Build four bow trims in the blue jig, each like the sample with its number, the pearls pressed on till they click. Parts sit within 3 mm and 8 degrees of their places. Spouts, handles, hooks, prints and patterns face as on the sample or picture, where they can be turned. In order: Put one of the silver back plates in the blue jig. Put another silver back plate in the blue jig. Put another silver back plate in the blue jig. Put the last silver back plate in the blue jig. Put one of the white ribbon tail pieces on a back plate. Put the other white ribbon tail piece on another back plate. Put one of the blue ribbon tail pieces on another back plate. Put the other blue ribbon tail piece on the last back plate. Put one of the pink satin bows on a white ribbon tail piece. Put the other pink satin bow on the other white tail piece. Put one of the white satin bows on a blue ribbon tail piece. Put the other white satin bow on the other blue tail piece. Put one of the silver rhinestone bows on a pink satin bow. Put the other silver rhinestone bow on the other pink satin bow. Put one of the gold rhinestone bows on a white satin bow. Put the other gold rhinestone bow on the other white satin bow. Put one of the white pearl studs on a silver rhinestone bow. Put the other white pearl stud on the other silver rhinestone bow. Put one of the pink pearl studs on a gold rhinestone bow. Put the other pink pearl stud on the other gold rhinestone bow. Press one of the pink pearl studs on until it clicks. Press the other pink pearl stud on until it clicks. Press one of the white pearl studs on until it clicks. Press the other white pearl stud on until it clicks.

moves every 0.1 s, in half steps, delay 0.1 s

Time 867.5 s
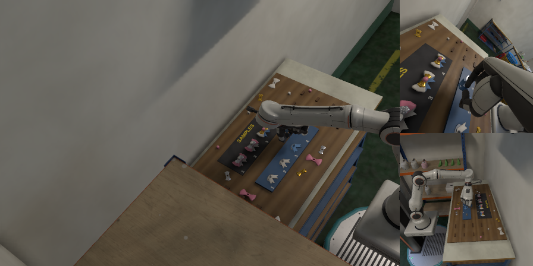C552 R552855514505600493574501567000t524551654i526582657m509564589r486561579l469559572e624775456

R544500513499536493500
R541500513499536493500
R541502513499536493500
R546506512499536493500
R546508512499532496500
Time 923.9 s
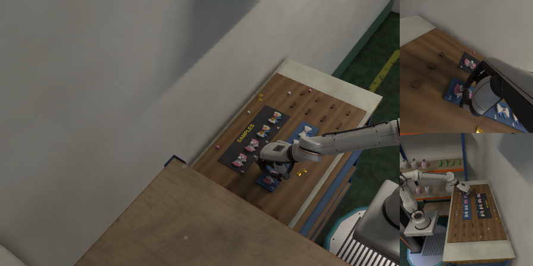C552 R528861472495600495427500569000t524552655i526581657m509564589r486560580l469559573e657767444

R501506502
R501504502
R503504500
R503504500
R501504502
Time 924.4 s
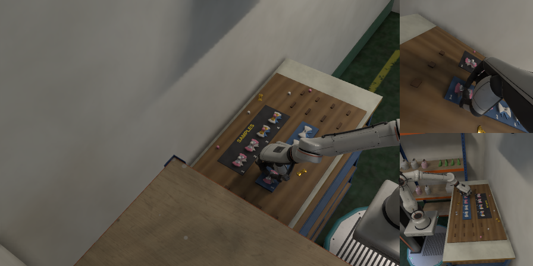C552 R528863472495600496427500568000t524552655i526581657m509564589r486560580l469559573e656767444

hold
hold
hold
R503500500t500503499i500497499
Rt500501500i500499500
Rt500499500i500501500
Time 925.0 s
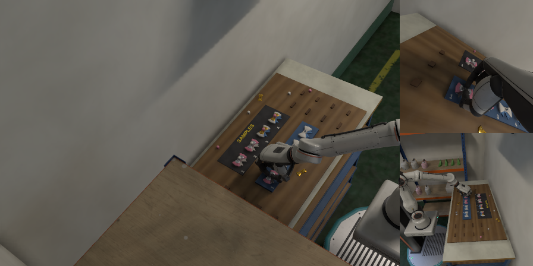C552 R528864472495600496427500568000t524552655i526581657m509564589r486560580l469559573e656767444

Rt500498500i500502500
Rt500497500i500503500
R500496500t500493500i499507500m500499506r500499502l501498503
R500488500t500488500i499511499m500498510r500497509l501496505
R503482500t499485500i498515500m500498511l501497508
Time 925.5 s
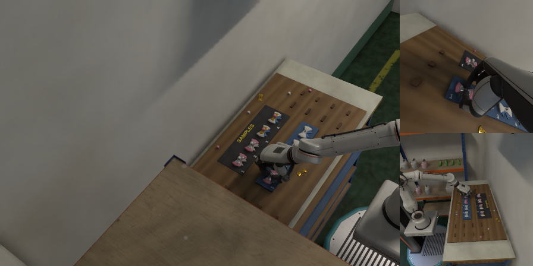C552 R528864472495600496427500568004t524548655i526584657m509563591r486560580l469559573e656767444

R508474504500504500500m499500508r500499505l500499505
R514468507500508500500m499500506r500500503l501500503
R527468514502516499500r500500503l501500502
R542474523500526497500l501500502
R550484526500532497500m500500501r500500503l500500503
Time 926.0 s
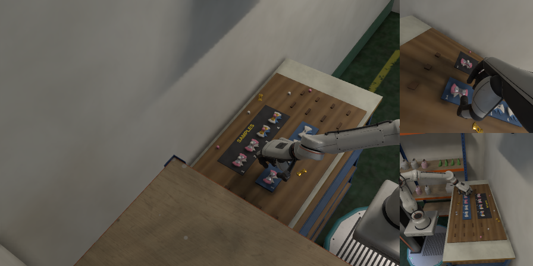C552 R531857474495600496432499573025t523534655i524599657m509562604r486557590l470556581e660767444

R554492528500534497500r500500503
R554498528502534499500l500500502
R553500526502534499500
R553500526502534496500
R553500529502534496500
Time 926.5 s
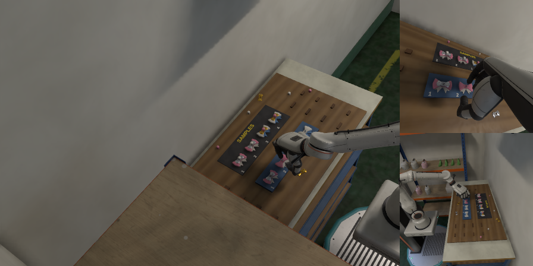C552 R545855481494600497458500591026t523533655i524599657m509561605r486557594l469556584e667768443

R553500529500536497500
R553500526500536497500
R553500526502534496500
R554500528503534497500
R554500528502534499500
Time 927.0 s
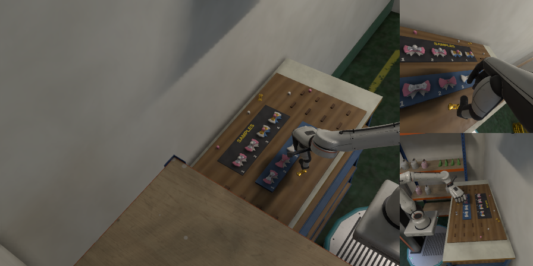C552 R559855488495600499489500599026t523533655i524599657m509561605r486557594l469556584e671768442

R551500528500534497500
R553502529500536497500
R551504528502536499500
R553508526502534499500
R552514525500534497500
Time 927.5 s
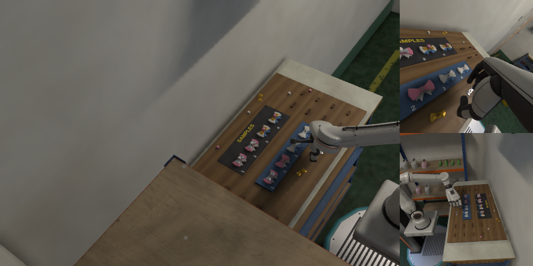C552 R573855496494600502522500598026t523533655i524599657m509561605r486557594l469556584e673769441

R546526524500534497500
R538536521502530499500
R526542512502522499500
R512538505
R504522502502504499500
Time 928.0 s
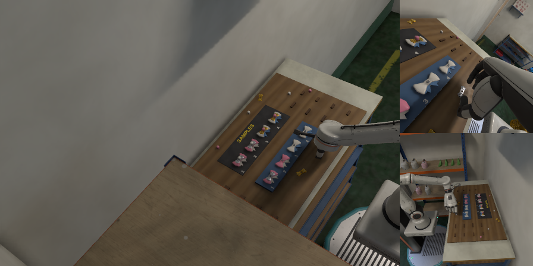C552 R584862502495600503548500588026t523533655i524599657m509561605r486557594l469556584e670768440

R502508499
R500500500
hold
hold
hold
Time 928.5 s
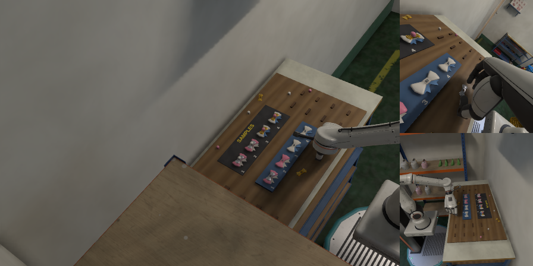C552 R584865502495600504550499587026t523533655i524599657m509561605r486557594l469556584e668768441

R500500500
R500502500
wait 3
R501504504
R502510506
R504514505
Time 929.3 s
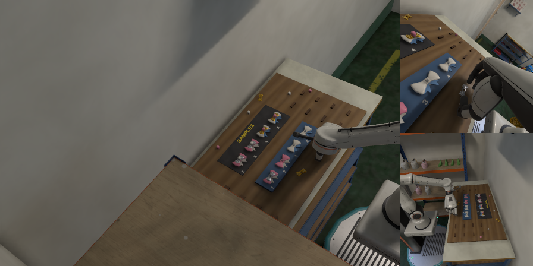C552 R584866502495600504550499587026t523533655i524599657m509561605r486557594l469556584e668768441

R501512502
R500510500
R500510500
hold
hold
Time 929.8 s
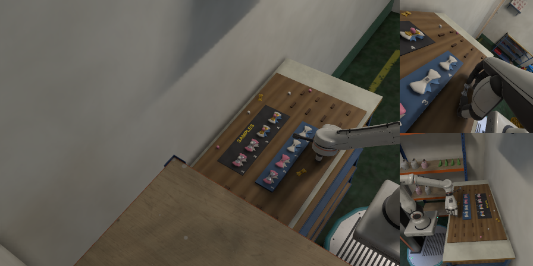C552 R584869503495600504550499587026t523533655i524599657m509561605r486557594l469556584e667768441

R503502500t501504500i500497500
Rt501506500i500495500
hold
R500500500i501495500
Rt500499500i500498500
Ri501498499r500500499
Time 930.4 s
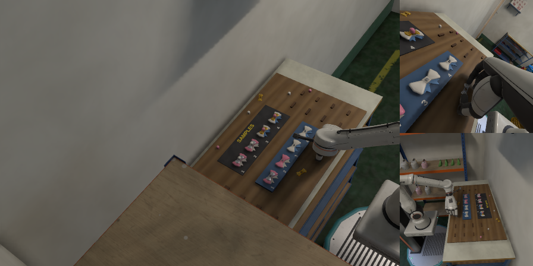C552 R584869503495600504550498587019t524538655i524596657m509561605r486557594l469556584e667768441

Rt500502498i501496498m500500496r500500496l501500497
Rt500504498i501494498m500500495l501501496
Rr500500496
Rt500505499m500500495r500500496l501501496
R502492499t500504499i500497499m501500496r500500496
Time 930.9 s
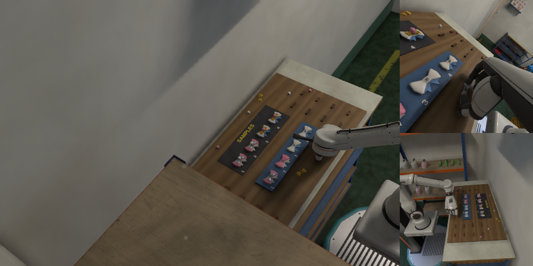C552 R584869503495600504550499587020t524537654i524595656m509562601r486557590l470556581e667768441

R502484499t500503499m501500496r500501496l500501497
R501478502m500501496r500501497l500501497
R498472501500502500500r500502498l500501498
R490462498m500501499
R479454494500502500500
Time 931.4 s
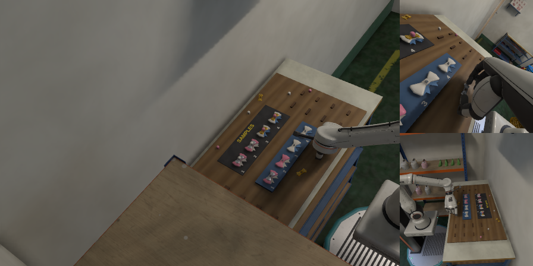C552 R584865503495600504550499587020t524537654i524595656m509562594r486558584l470558576e668768441

R454458488499506498500t501504499
R429468480499508498500i501496499m500500499r499501499
R412484474500508500500t501505499m500500497r499501497l500500498
R403496471498508501500i501495498m500501496l500501498
R399502469498508501500t500506498r500501497l500501497
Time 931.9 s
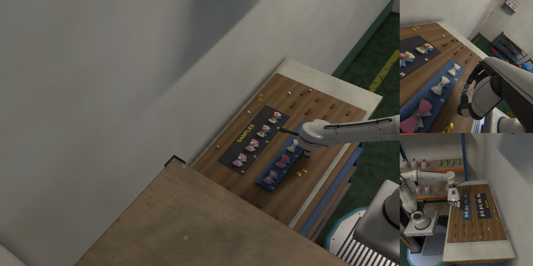C552 R570855498496600505555498584020t524537655i524595657m509563593r486560583l469558575e656767444

R403504471498508501500i500494498m500501498r500501498
R416506473498506501500i501494498r500501498
R430512478498504501500m500500499
R455522486
R476528493
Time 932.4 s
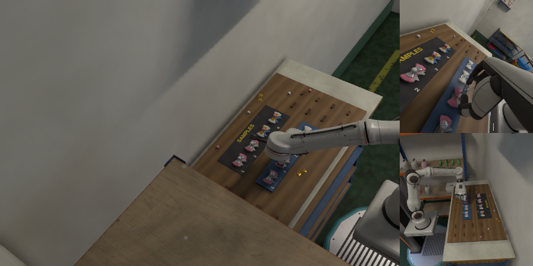C552 R546857490497600504561498580021t524537655i524595657m509564590r486561580l469559572e631771447

R493518498500500503500
hold
Rt501505498i501495498
Rt500503499i500497499
Rm500499502r500500502l501499502
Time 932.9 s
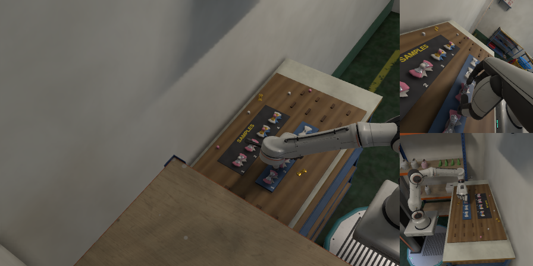C552 R542860489497600504561499579021t524537655i524595657m509564589r486561580l469559572e628773447

R502500499499502498500m500499504r500499503l501499503
R500500497499504496500m500499504r500499503
R502504499499504496500m500500503r500499502l501499502
R503506500
R503506500
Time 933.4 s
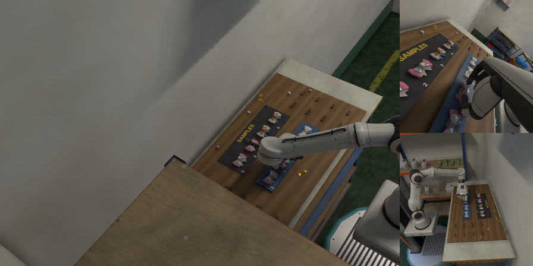C552 R542861489499600504562498578020t524537655i524595657m509563593r486560583l469558575e626773447

R503506500
R503506500
R501504502
R503504500
R503502500
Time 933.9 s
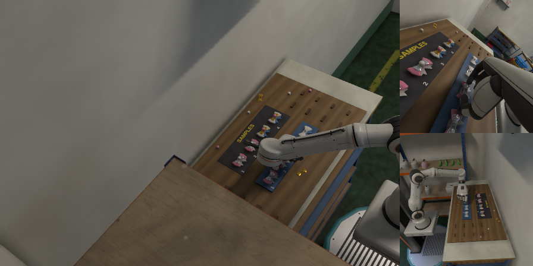C552 R542863489499600504563498578020t524537655i524595657m509563594r486559584l470557576e625774447

hold
hold
R503500500
Rt500502499i500498499m500500501
Rt500501500i500499500m500500501
R501500502t500499500i500501500m500500499
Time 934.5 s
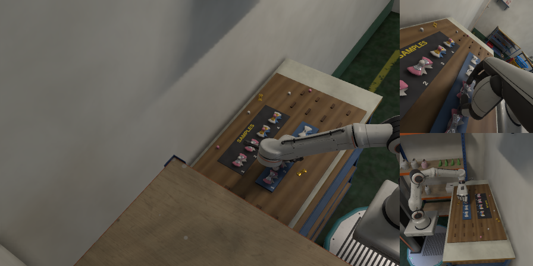C552 R542864489499600504563498578020t524537655i524595657m509563595r486559584l470557576e625774447

Rt500498500i500502500m500500499
Rt500497500i500503500
R503498500t500497500i500503500
R502496499t499497500i499503500
R502488499
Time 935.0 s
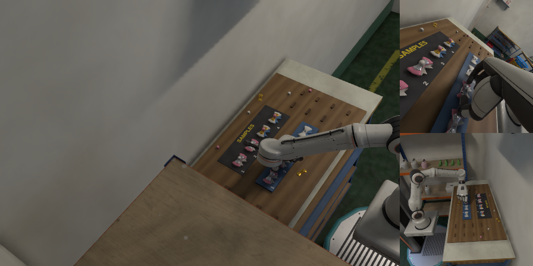C552 R542864489499600504563498578024t524534655i524598657m509563594r486559584l470557576e625774447

R503482500t500499500m500499505r500499503l500499502
R503476500m500499508r500501505l500499506
R501474502m500500508r500500505
R501482502t500501500m499500506r499501504l501499505
Rm499500504r500500503l500500502
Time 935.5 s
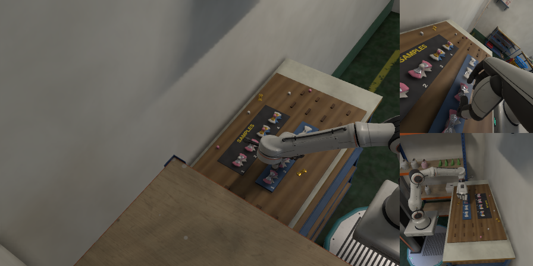C552 R542859489499600504563498578026t524533654i523599657m509562602r486559589l469556581e626773447

R503498500r500499502l501500502
Rr500499502l501500502
hold
Rr500499502
R506494498500496500500t501507500i501494500
R512484495500492500500t501512500i501489500r500499501
R518480490500484500500t501512500i502488500
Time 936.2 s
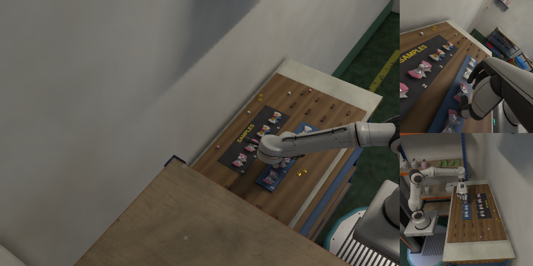C552 R542858489499600504562498579024t524535655i524599657m508562605r486558593l470556585e627773447

R523486487498474501500t500499500i500499499
R524490485498470501500t500499499i500499498m500500498r500500498l500500498
R523492487498468501500t500497500i500497500m500500501r500500501l500499500
R521496488500468500500t500502500i500496501r500500501l500500501
R523498487500468500500t500504501i500496501l500500501
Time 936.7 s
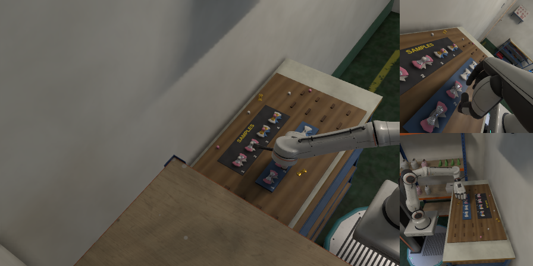C552 R547855485498600502542499591012t524542654i525590656m508562604r486557593l470555584e640769445

R523498487498468501500t500502500i500499499
R523496487498466501500t500504499i500497498m500501498r500500498l501500498
R521498488500468503500t500502500i500498500m500501500r500499500l501500500
R521500488500468503500t500500499i500498500r500500499l500500499
R521504488498468501500t501502499i501496499m500500498r500500497l500501498
